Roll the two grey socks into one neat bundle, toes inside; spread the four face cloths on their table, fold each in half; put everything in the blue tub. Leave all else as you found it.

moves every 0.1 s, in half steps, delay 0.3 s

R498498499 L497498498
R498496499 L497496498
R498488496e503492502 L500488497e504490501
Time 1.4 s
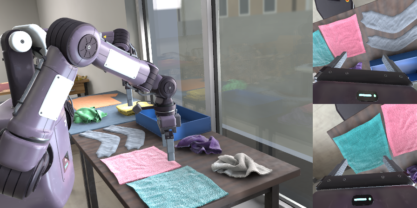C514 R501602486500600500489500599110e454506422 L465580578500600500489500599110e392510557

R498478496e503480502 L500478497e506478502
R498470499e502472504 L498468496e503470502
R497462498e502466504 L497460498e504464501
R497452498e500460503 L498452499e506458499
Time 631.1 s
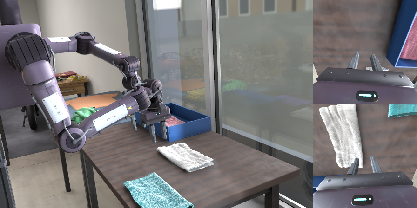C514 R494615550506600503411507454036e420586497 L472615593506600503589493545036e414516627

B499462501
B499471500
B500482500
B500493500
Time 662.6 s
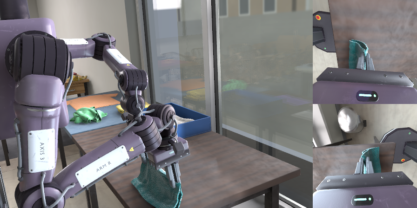C514 R504615458514599507412515456007e427588405 L482615502513599507588485545004e446518558

R514470528504500495500 L514472528503500492500
R519472539505500494500 L519472539505500494500
R523474546503500492500 L523474546505500494500
R528476553502500494490 L528476553503500492500
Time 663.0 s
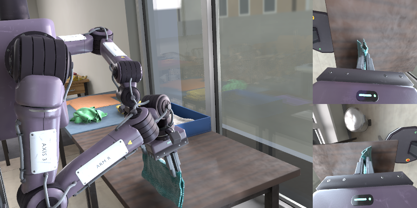C514 R506608461520598510413522456007e429589405 L484608505520598510587478544004e444512560

R531480560504500495500 L532478558503500492500
R533482566505500494500 L535482565505500494500
R533484564503500492500 L536486563505500494500
R522490538 L522492538
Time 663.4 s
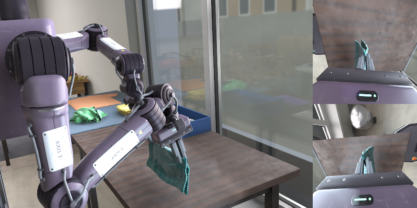C514 R512603472524596512414527457006e439590410 L490602516524596512586473543004e439509565

hold
R497498498503500500500
hold
hold
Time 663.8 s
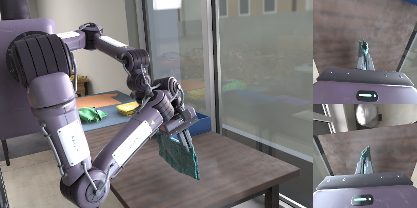C514 R518600483527595513415530457005e450589416 L496600527527595514585469543004e433507569

hold
hold
hold
L498498499
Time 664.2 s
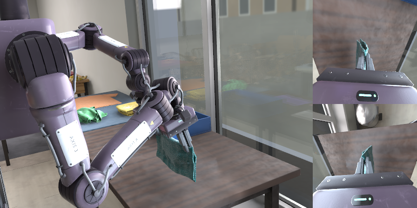C514 R518600483528595514415531457005e449589416 L496600527528595514585469543004e433507569

hold
hold
R500500497
hold
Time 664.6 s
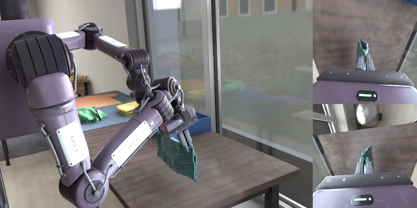C514 R518600483527595514415531457005e449589416 L496600527527595514585469543004e433507569

hold
hold
hold
hold
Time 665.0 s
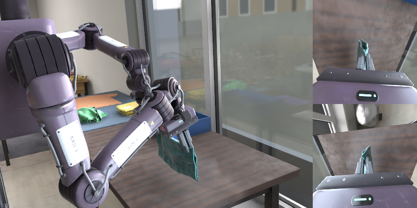C514 R518600483527595514415531457005e449589416 L496600527527595514585469543004e433507569

hold
hold
hold
hold
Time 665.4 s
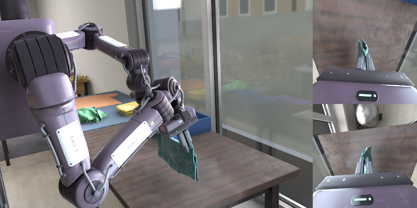C514 R518600483527595514415531457005e449589416 L496600527527595514585469543004e433507569

hold
hold
hold
hold
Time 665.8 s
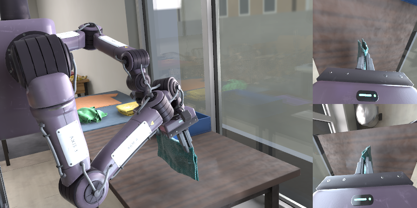C514 R518600483527595514415531457005e449589416 L496600527527595514585469543004e433507569

hold
hold
hold
hold
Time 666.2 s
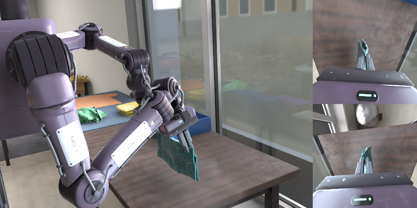C514 R518600483527595514415531457005e449589416 L496600527527595514585469543004e433507569

B500501500
B500506500
B500513500
B500520500
B500528500
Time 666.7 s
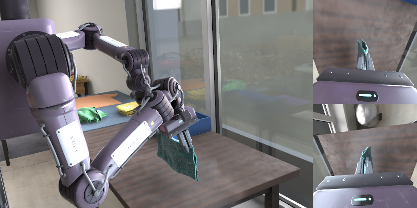C514 R518600483527595514415531457005e449589416 L496600527527595514585469543004e433507569

B500535500
B500541500
B500547501
B500552501
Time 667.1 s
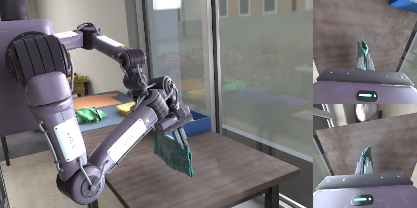C514 R514600490527595514415531458005e446589423 L492600534527595515585469543004e429507577

B501556500
B501559500
B500560500
B500562500
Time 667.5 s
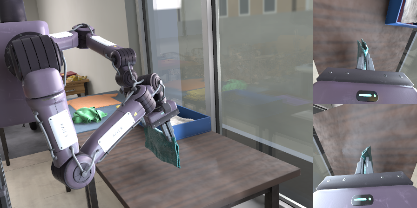C514 R504600511527595514415531457005e437589442 L482600556527595515585469543004e420507595

B500563500
B500562501
B500560501
B500558500
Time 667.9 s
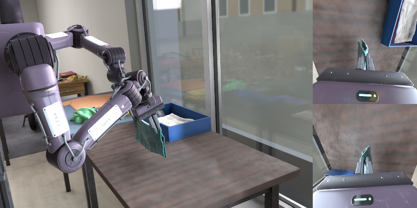C514 R493600533527595514415531457005e425589466 L471600577527595514585469543004e408507620

B501555500
B501550500
B500545500
B500540500
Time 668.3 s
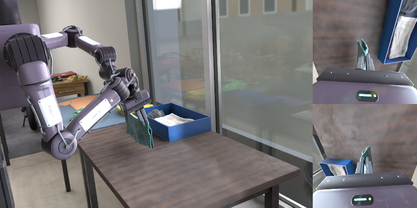C514 R481600558527595514415531457005e413589490 L459600602527595514585469543004e396507644

B500534500
B500526500
B500518500
B500511500
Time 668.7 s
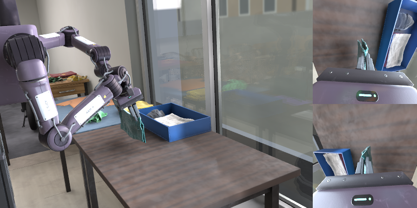C514 R471600578527595514415531457005e404589509 L449600622527595514585469543004e387507662

hold
hold
hold
hold
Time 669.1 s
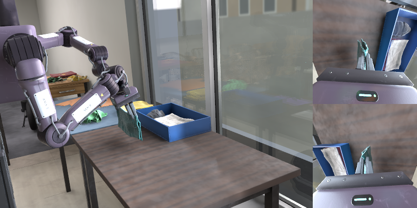C514 R468600585527595514415531457005e399589517 L446600629527595514585469543004e383507670

hold
hold
hold
hold
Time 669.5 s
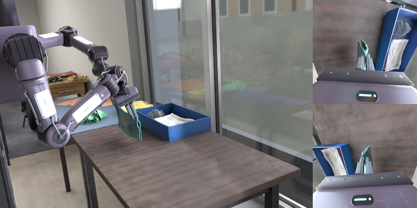C514 R468600584527595514415531457005e400589517 L446600628527595515585469543004e383507670

hold
hold
R504500508501500498500 L504500508501500498500
R509502519 L511502518
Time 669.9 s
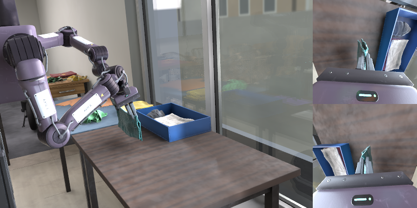C514 R468600584527595514415531457005e400589517 L446600628527595514585469543004e383507671

R518504523501500498500 L518504523500500497500
R528506523502500497500 L526506522501502496500
R540508524 L540508524
R551512525 L551512525
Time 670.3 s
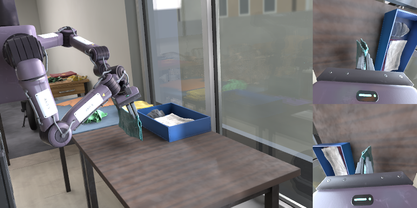C514 R470601587528595514415531457005e401588518 L448601631528595515585469543004e382508671

R563516529501500498500 L563516529501500498500
R570518533502500497500 L571518532502500497500e532510476
R570518533 L570518533e534508473
R565518530502500497500 L564518531501500496500
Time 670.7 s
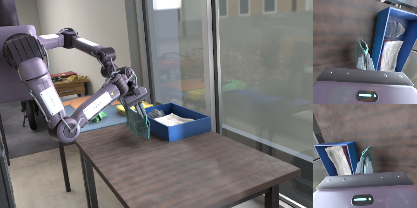C514 R480604593529595515415532458005e408586522 L458603637529595515585467542004e383509670

R553518526 L553518526501500496500
R544518522502500494500 L544518522502500494500
R539516518503500492500 L540516519504500495500
R539514518504500495500 L539514518504500495500
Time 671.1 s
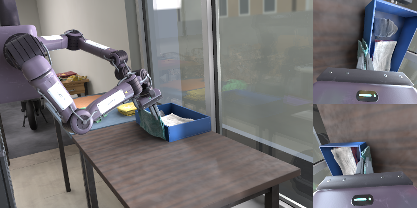C514 R494608600530594515416533458005e419581527 L471608644530594515584466542004e390512665

R540510519505500494500 L539508518503500492500
R542504521504500491500 L540504519504500491500
R541502518504500491500 L542502521504500491500
R542502521504500491500 L544502522505500489500
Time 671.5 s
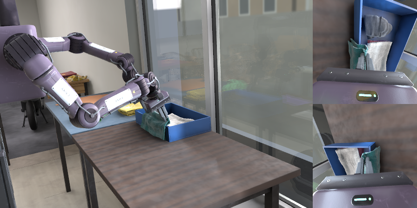C514 R504612606533593517417537459005e426577529 L482612649534593517583462542004e395516661

R544506522505500489500 L544506522507500487500
R544510522507500487500 L542512521507500487500
R542514521507500487500 L542514521507500487500
R539516518507500487500 L539516518507500487500
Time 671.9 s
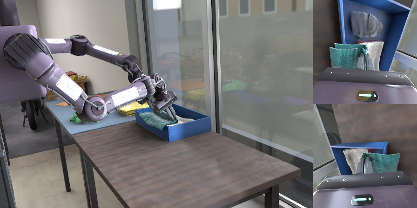C514 R515614611540590520420544460005e432572531 L492613654540590520580456540004e398519657

R534516515505500489500 L533516516505500489500
R528516513504498491500 L528516513504500491500
R523514512505498494500 L523514512504500491500
R519514509505500494500 L519514511503500492500
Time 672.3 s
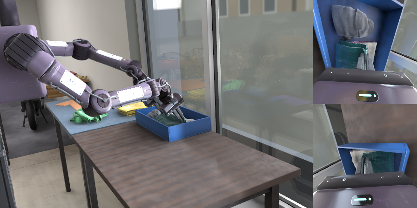C514 R523617615546586523423552462005e437567534 L501617659546586523577448538004e401524652

R514512508 L517514507502500494500
R513510507502500494500 L513510507504500495500
R509506504502500494500 L508506503504500495500
R506502499504500495500 L506502502502500494500
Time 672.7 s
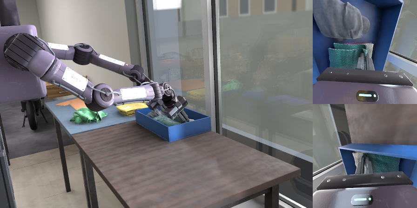C514 R530622618551582526427557463005e440563537 L508621662551582525573443537004e403529647

R501500498
hold
hold
R497496498
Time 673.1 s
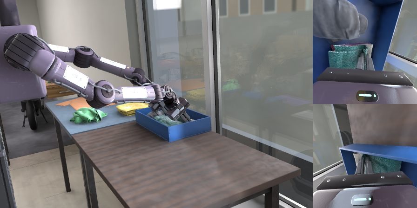C514 R532623619554580527429560464005e441561540 L510623663554580527572440536004e405533643

L496498499
hold
hold
R495496496
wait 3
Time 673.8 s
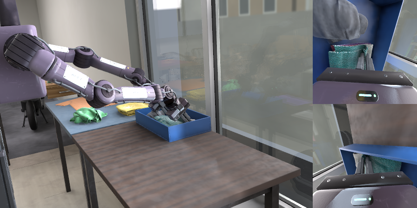C514 R532623619554580527429560464005e441560540 L510623663554580527571440536004e405533643

hold
R498496499501500498510 L497496500501500498510
R500494500501500496514 L499494502502500497514
R503492500501500496500 L502492501504500495500
R503492500502500497523 L502492501504500495521
R503492500504500495500 L502492501502500497500
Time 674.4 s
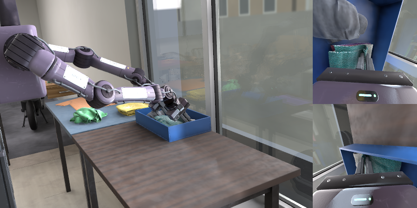C514 R532623619554579528429561464005e441561539 L511623664554579527571439536004e405533643

R503492500 L502492501501500496500
R506490502502500497500 L503492502501500496500
R508490503502500497500 L505492504502500497500
R506490502 L506490502
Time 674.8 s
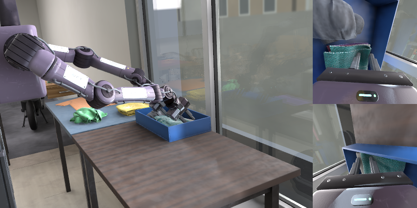C514 R534622620557577529431564465028e441561539 L512622664557577529569437534028e405533643

R506486502500500497500 L505486504501500498500
R503480500 L502478501
R500474497501500498503 L498470499501500498503
R497462498 L496462499e505478504
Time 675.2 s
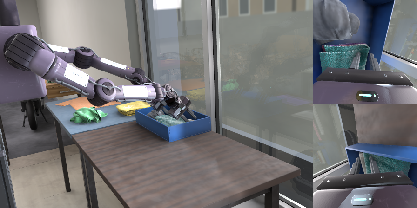C514 R536620621558576530432565466028e442559541 L514620665558576529568435534028e405533642

R497458498 L496460499e505476504
R497472498 L496472499e504488498
R498490496
hold
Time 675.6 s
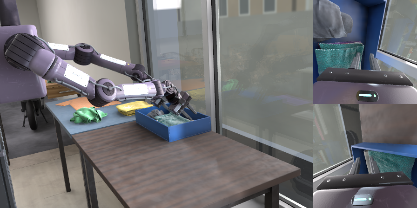C514 R537614622559575530433566466028e442559540 L515614666559575530567434533028e405529644

L497498498
hold
hold
hold
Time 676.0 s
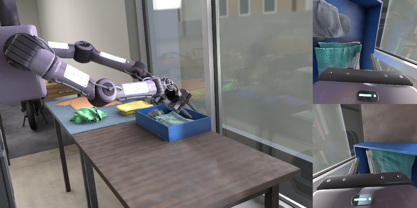C514 R537612622559575530433566466031e442559539 L515612666559575530568434533031e405527645

hold
hold
hold
L494498498
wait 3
R487478493498500503503 L485478497498500503503
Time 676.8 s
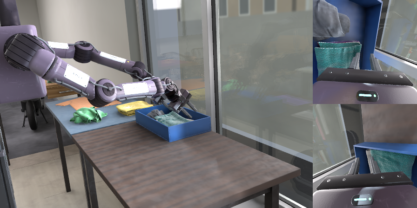C514 R537612622559575530433566466031e442559539 L515612666559575530568434533031e405527645

R477460491497500508506 L475458494495500506506
R473454490497500508500 L470452493497500508500
R471460489496500509509 L467460491496500509509
R469466488496500509500 L467468491496500509500
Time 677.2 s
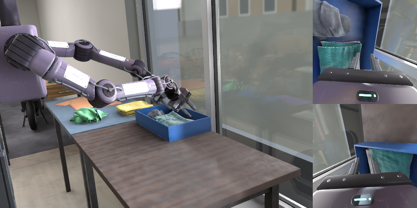C514 R536609621557577529432564465031e442560538 L513609665557577529569436534031e404525647

R468472486497500508504 L467474491497500508513
R465480487495500506500 L465478487497500508500
R463482486495500506504 L461482486497498508504
R458486487497500508500 L458484487495500506500
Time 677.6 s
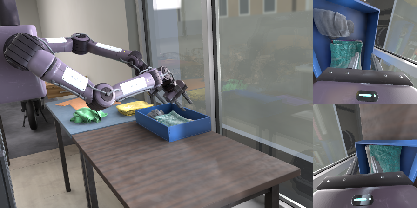C514 R529601619552581527428559464044e441562536 L507601664552581526573441536043e401517653

R456486485497500508504 L456486485494500508504
R453488486497500508500 L455486484496500509500e487480511
R452488485497500508504 L451490482497500508504
R447490484494500508500 L449492482497500508500
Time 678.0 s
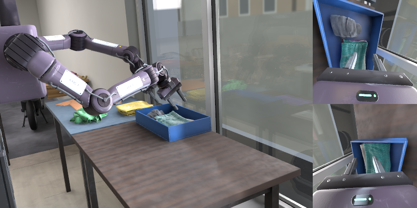C514 R521598616548584524424554462052e438566534 L498598661548584524575446538052e396512659

R445492484494500508504 L447492481497500508504
R443494483497500508500 L444492479497500508500
R446496483497500508500 L445496480497500508500
R464498489 L465498487
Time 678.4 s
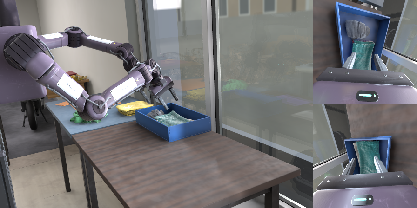C514 R510595613543588522422548460060e433571533 L488596657543588522578452539060e392508663

L489498495499500502500
hold
hold
hold
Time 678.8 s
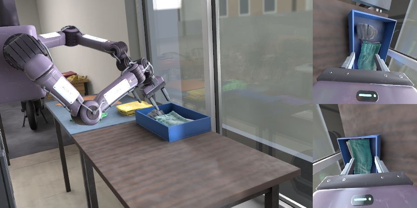C514 R501595610539590520420544459060e427576532 L479595654539590520580456540060e387507667

hold
hold
L500498497
hold
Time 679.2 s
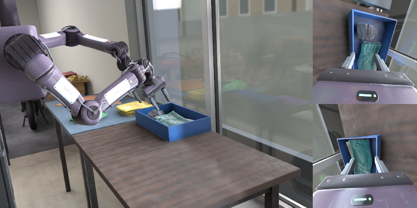C514 R501595611539590520420544459060e428576532 L479595654539590520580456540060e387507667

hold
hold
hold
R485494489500500500507 L483494493500500500507
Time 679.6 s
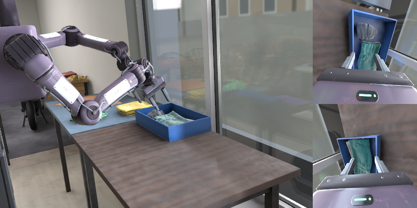C514 R501595611539590520420544459060e427576532 L479595654539590520580456540060e387507667

R474492478500500500514 L468490486499500502514
R466490473 L460488483e486488509
R462490470500500500518 L457490481499500502517
R460492466 L454492479
R457494461500500500506 L449492478500500503506
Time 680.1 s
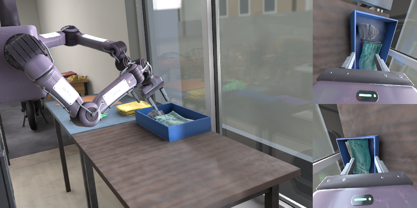C514 R499594609539590520420544459062e425577531 L476594653539590519581457541062e385506669

R452492458 L442492475499500504500
R447492454500502500506 L437492471498500503506
R444492452e464520464 L434492472
R444494452500500500506e463518463 L434492472499500504507e479490509
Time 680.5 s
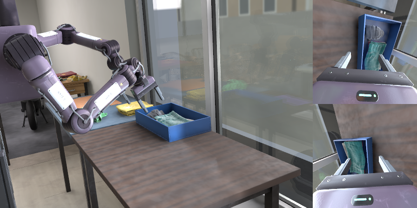C514 R490593601539590520420544459086e419582526 L466592649538591519581458541085e380504672

R447494454e462514467 L438492473e483490507
R451494455499500502506 L443494473499500504506e485496507
R458496462 L450496476e485498507
R464498469500500500503 L457496481499500502503e485498507
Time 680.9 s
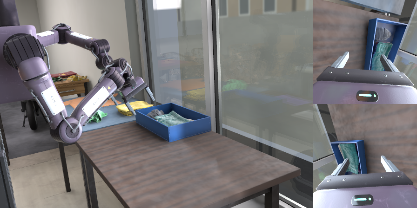C514 R478591591540590520420544460098e409587518 L452591643536592518582460541098e374503675

R470498473 L465498484
R475498480500500500503 L471498486499500502503
R482498484 L477498488
R485498487 L484498491
